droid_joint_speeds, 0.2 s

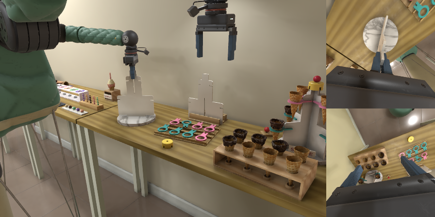R joints 0 127 -11 127 -63 61 -154, 532 -514 442, 0 0 -100, 0 100 0, 110. L joints 83 46 -92 117 -97 86 21, 674 148 259, 0 0 -100, -77 -64 0, 5. Torso joints 859. Base. Camera -132 -1004 555, 63 71 -33, 74 -67 -4

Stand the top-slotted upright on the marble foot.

[0.00, 0.00, 0.00, 0.00, 0.00, 0.00, 0.00, 0.00, -0.03, -0.01, -0.02, -0.02, -0.04, -0.02, 0.00, 1.00, 0.000, 0.000, 0.000, 0.00]
